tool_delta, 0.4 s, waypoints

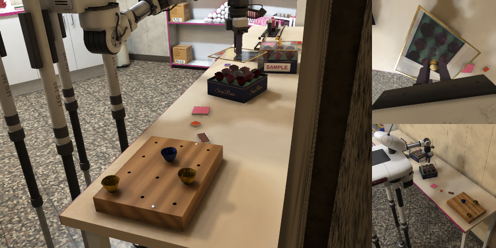R 171 344 1286, 0 100 0, 8 0 -100, 21. Base. Camera 510, -3 44 90, 100 6 0

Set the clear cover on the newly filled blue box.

R500499506500500500494 B500500500
